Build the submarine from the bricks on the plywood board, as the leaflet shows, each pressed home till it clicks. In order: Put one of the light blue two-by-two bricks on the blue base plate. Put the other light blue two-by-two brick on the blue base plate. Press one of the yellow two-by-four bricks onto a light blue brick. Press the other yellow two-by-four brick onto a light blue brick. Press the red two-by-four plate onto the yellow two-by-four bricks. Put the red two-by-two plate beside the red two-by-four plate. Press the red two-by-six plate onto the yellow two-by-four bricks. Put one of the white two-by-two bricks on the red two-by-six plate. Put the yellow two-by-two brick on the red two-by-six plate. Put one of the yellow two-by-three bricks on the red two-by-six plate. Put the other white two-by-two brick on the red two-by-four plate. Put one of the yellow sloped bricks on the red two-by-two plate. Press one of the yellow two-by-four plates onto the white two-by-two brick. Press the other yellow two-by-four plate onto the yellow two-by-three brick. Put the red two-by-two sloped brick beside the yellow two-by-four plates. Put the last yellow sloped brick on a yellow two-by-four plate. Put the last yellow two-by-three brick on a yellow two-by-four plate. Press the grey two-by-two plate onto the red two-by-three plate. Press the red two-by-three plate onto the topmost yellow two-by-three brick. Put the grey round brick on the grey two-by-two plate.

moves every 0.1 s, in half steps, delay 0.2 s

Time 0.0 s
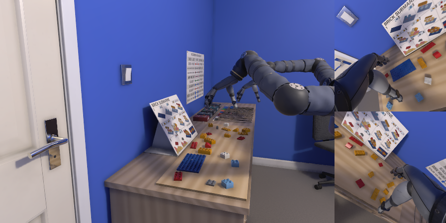C510 R623549607500600500405500530096t515488623i521606624m504606625r487607622l472604602e726499611 L558541503500600500595500470096t515512623i521394624m504394625r487393622l472396602e589523420

hold
R500494500 L500494500
R500480500e500482500 L500480500e500482500
R500464500e500464500 L500464500e500464500
R501452498e500454500 L501452498e500454500
R501450498e501454498 L503450499e500454500
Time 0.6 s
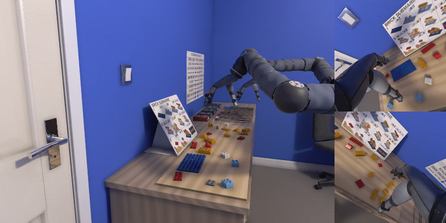C510 R623545607500600500405500530096t515488623i521606624m504606625r487607622l472604602e726495611 L557536503500600500595500470096t515512623i521394624m504394625r487393622l472396602e589519421

R500456500e501458498 L500456500e499458502
R500464500e500464500 L500466500e500464500
R500478500e501470503 L500478500e499472497
R500492500
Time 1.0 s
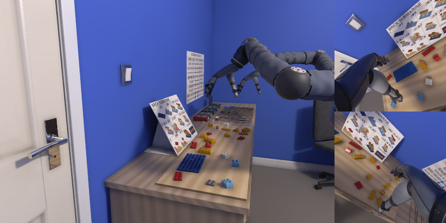C510 R623535607500600500405500530096t515488623i521606624m504606625r487607622l472604602e727485611 L558527503500600500595500470096t515512623i521394624m504394625r487393622l472396602e589510421

hold
hold
hold
hold
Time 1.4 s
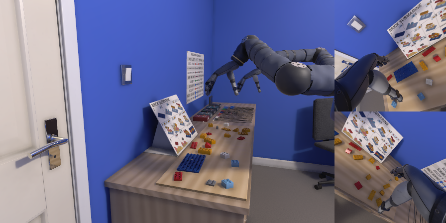C510 R623534607500600500405500530096t515488623i521606624m504606625r487607622l472604602e726484611 L558526503500600500595500470096t515512623i521394624m504394625r487393622l472396602e589508420

B503500502
B515500506
B530500513
B543501520
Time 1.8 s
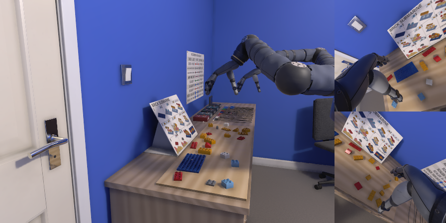C510 R621534607499600500404499529096t515488623i521606624m504606625r487607622l472604602e723484612 L556525502499600500596500471096t515512623i521394624m504394625r487393622l472396602e587508420

B550501523
L492504498 B549501521
B541501518
B527500513
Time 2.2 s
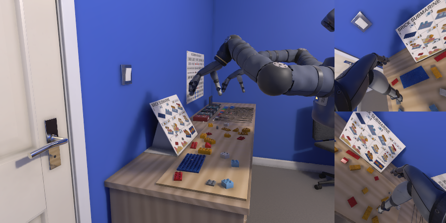C510 R592535607500600500403500523096t515488623i521606624m504606625r487607622l472604602e695484618 L533526499501600500597499477096t515512623i521394624m504394625r487393622l472396602e572508419

B511500504
hold
L509494500
hold
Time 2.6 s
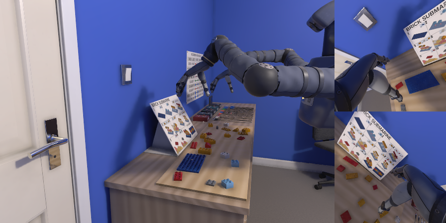C510 R583534607500600500402500521096t515488623i521606624m504606625r487607622l472604602e685483620 L527526496500600500598500479096t515512623i521394624m504394625r487393622l472396602e566508417

hold
hold
hold
hold
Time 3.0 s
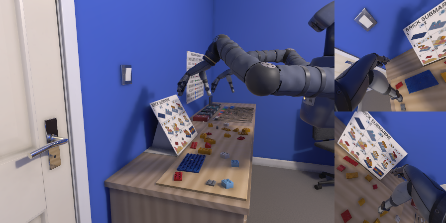C510 R583534607500600500402500521096t515488623i521606624m504606625r487607622l472604602e686484620 L527526497500600500598500479096t515512623i521394624m504394625r487393622l472396602e566508418

hold
Lr500502501
Li501500500m501500500r500525500l501510505
Li502500500m502500500r501555484l504540505
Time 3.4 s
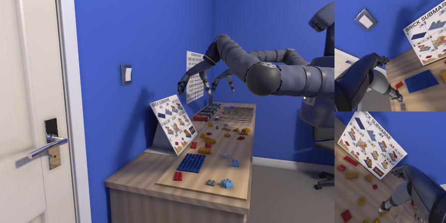C510 R583534607500600500402500521096t515488623i521606624m504606625r487607622l472604602e686484620 L528525497500600500598500479096t515512623i521394624m504394625r487393622l472396602e566508418

Lr502561458l507563484
Li502500500r502540445l506553458
Lr501514460l503526456
Ll501504471
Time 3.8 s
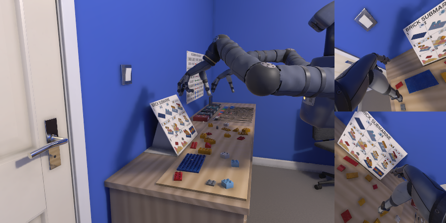C510 R583534607500600500402500521096t515488623i521606624m504606625r487607622l472604602e686484620 L528525496500600500598500479096t515512623i523394624m506394625r489458584l478457590e566508418

Lr501500496
Ll500500496
Rr500498500
Ri501500500m501500500r500475500l501490505 Ll500500499
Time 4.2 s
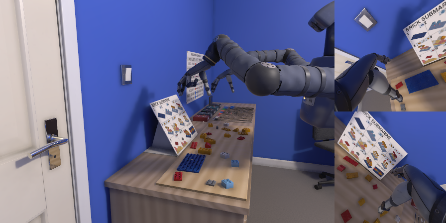C510 R583534607500600500402500521096t515488623i521606624m504606625r487607622l472604602e686484620 L527525496500600500598500479096t515512623i524395624m506394625r490460566l479461561e566508418

Ri502500500m502500500r501445484l504460505
Rr502440459l507437484
Ri502500500r503460446l506447458
Rr501486460l503474456
Rr501498482l501496471
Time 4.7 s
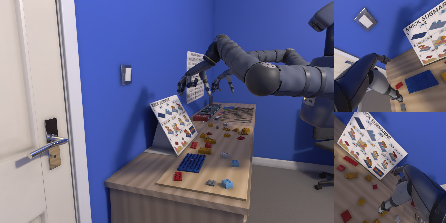C510 R583534607500600500402500521096t515488623i523606624m506606625r489546595l477552600e686484620 L527525497500600500598500479096t515512623i524395624m506394625r490460566l478461560e566508418

hold
R500498496t500505501i500492501m500495500r500500498l500500495 Lt500495501i500508501m500505500
R504492480492496502500t500512501i500485501m500488500r500500499 Lt500488501i500515501m500512500
R507488461484492505500i500486501m500488500 Li500514501m500512500
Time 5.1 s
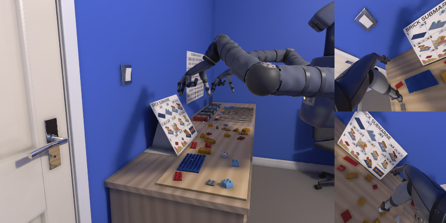C510 R583534607500600500402500521096t515488623i524605624m506606625r490540567l479539561e686483620 L527525497500600500598500479096t515512623i524395624m506394625r490460566l478461560e566508418

R509502439468486510500t500513500i500489500m500488500 Lt500487500i500511500m500512500
R511522420452478513500t500513500i500489500m500488500e518580517 Lt500487500i500511500m500512500
R510542404449476511500t500513500i500490500m500488500 Lt500487500i500509500m500512500
R509556394453480507500t500507500i500496500m500490500 Lt500493500i500504500m500505500
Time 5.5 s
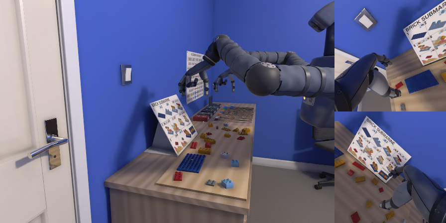C510 R585534595495598482401498513073t515502624i524588626m506592625r490540566l478539560e689495623 L527525496500600500598500479073t515498624i524412626m506408625r490460566l478461560e566508418

R509562385461482502500t500505500i500497500m500495500 Lt500496500i500502500m500505500
R507560384463484496500t500503500i500497500m500499500 Lt500493500i500504500m500504500r500500499l500499499
R502558386467484489500t501514499i499492499m500495499r500500498l501501498 Lt500498500i500501500m500503500
R497554390472484481500t500503500i500498500m500498500r500501500l501500500 Lt500491499i500505499m500504499
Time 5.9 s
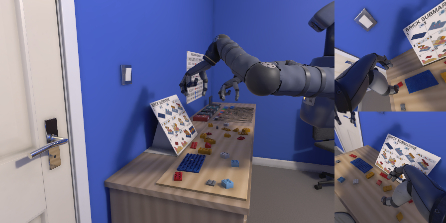C510 R587545570497587450400496499053t515512624i524581626m506581625r490540566l478539560e686506625 L527525496500600500598500479055t515488624i524419626m506417625r490460566l478461560e566508418

R482540411485488469500t500498500i500502500m501499500r500500501e391662483 Lt500502500i500499500m501500500
R467526430500490462500r500500501l500500501e361624467 Lr500500501
R460522431512490461500
R458536412528496468500m500501500 Lm500499500
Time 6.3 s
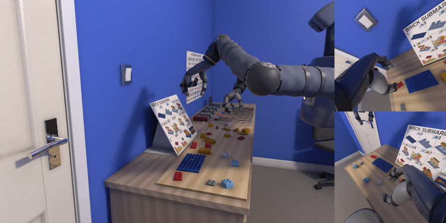C510 R585555549517576437402513488047t515516624i524578626m506579625r490540566l479539559e663538622 L528525497500600500598500479046t515483624i524422625m506421625r491460566l478461559e566508418

R460554395543502478500
R470562387548508494500
R479566385545510508500
R487568384544512519500
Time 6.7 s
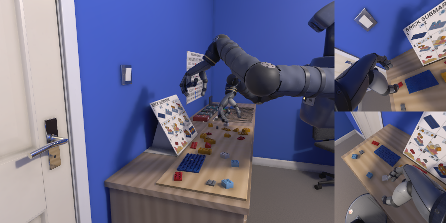C510 R577565530535583456407536493051t515514624i524580625m507580625r490540566l479539559e630547607 L527526497500600500598500479051t515486624i524420626m507420625r491460566l478461559e566508418

R490570386544512528500
R496576396546514538500
R500580410541514542500
R502572436525508529500
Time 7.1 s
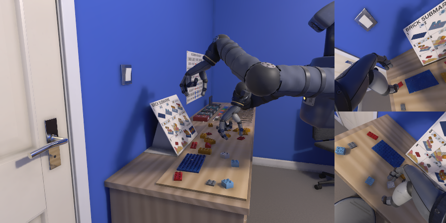C510 R573581506518597484403520512051t515514624i524580625m506580625r490540566l479539559e609553582 L527525497500600500598500479051t515486624i524420626m507419625r491460566l478461559e566508418

R502558462510504515500
R501534485
hold
hold
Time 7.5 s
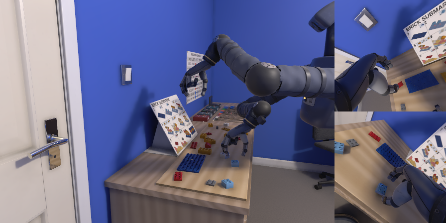C510 R573594495500600500402500520051t515514624i524580625m506580625r490540566l479539559e607559569 L527525496500600500598500479051t515486624i524420626m507419625r491460566l478461559e566508418

hold
R501518503500496500500e503498511
R501534507500494500500
R501542507
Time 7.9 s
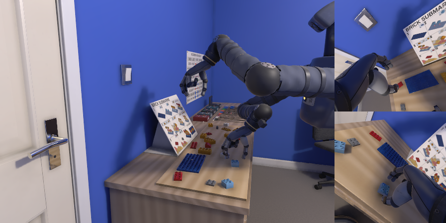C510 R573595494500600500402500519051t515514624i524580625m506580625r490540566l479539559e607558570 L527525496500600500598500479051t515486624i524420626m507419625r491460566l478461559e566508418

R501540503
R502524501
hold
hold
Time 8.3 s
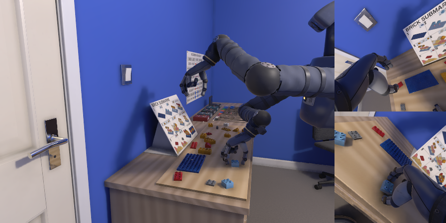C510 R573603495499600500401499517051t515513624i523580625m506580625r490540566l479539559e609561571 L527525497500600500598500479051t515486624i524420626m507419625r491460566l478461559e566508418

R500506500501498498500
hold
hold
R502496501t500505500i500496500m500496500
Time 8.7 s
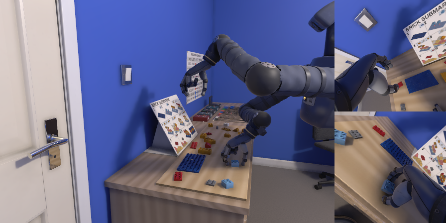C510 R573603495500600500401500516051t515513624i523580625m506580625r490540566l479539559e609561571 L528525497500600500598500479051t515486624i524420626m507419625r491460566l478461559e566508418

R502486501i500495500m500495500
R500486500t500505500
Rt500504500i500495500m500495500
Rt500504500i500495500m500495500
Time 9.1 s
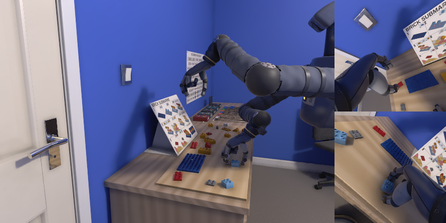C510 R573602496500600500401500516044t515517624i523576625m506576625r490540566l479539559e609560572 L527526496500600500598500479051t515486624i524420626m507419625r491460566l478461559e566508418

R500498500i500495500
Rt500503500i500495500m500495500
Rt500504500i500495500m500496500
Ri500495500m500495500
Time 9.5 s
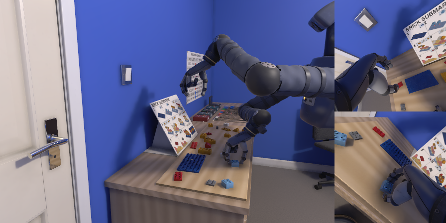C510 R573601495500600500401500516034t515521624i523570625m506571625r490540566l479539559e609560571 L527525496500600500598500479051t515486624i524420626m507419625r491460566l478461559e566508418

Rt499504500i500495500m500495500
Rt500501500i500499500m500499500
Rt501516497i499493498m500494498r500500499l500500499
Rt503530490i498487495m499488494r500500497l500500497
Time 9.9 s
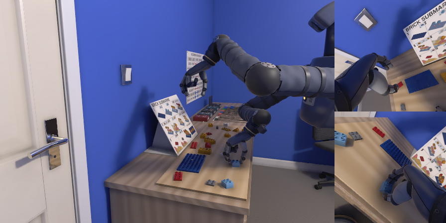C510 R573601495500600500401500516029t515522625i524566626m506567626r490540566l479539559e609560571 L527525496500600500598500479051t515486624i524420626m507419625r491460566l478461559e566508418

Rt504539484i498481493m499483492l501500497
Rm499483492r500500497
Rt504538484i498479493m499481492r500500497l501501498
Rl501501498
Rr500500497l500500498
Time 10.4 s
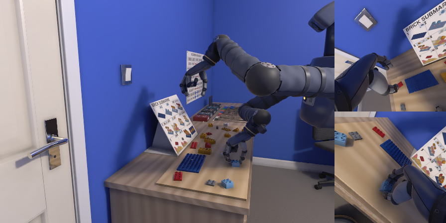C510 R573601495500600500401500516025t516526624i524566625m506566625r490540563l479539556e609560571 L527525496500600500598500479051t515486624i524420626m507419625r491460566l478461559e566508418

Rr500500497l500500498
R500498500
R489478503500502500500r500501497l500501498
R473454508
R439454522500506500500e479464509
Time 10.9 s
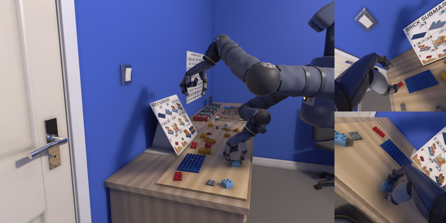C510 R573601496500600500401500516025t516526624i525566625m506566625r490540559l479540553e608559571 L527525496500600500598500479051t515486624i524420626m507419625r491460566l478461559e566508418

R403468534500510500500r499501499l500501499e478460511
R384482540500510500500e481466506
R381490541500510500500e483472498
R383498542499512502500r500502499e482476491
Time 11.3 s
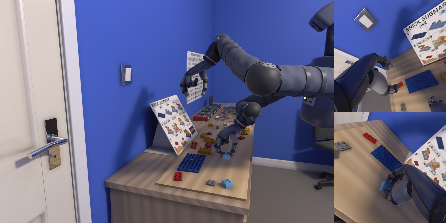C510 R557592501500600500402500522025t516526624i525565625m506566625r490541557l478541552e604552573 L528525496500600500598500479051t515486624i524420626m507419625r491460566l478461559e566508418

R388506540499512502500e483480482
R414522529e488492480
R448534518
R478528507501502503500
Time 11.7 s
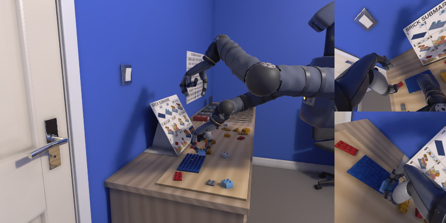C510 R532593510501600500404501530025t516526624i525565625m506566625r490543556l478542551e601548570 L527525496500600500598500479051t515486624i524420626m507419625r491460566l478461559e566508418

hold
hold
R502500501
hold
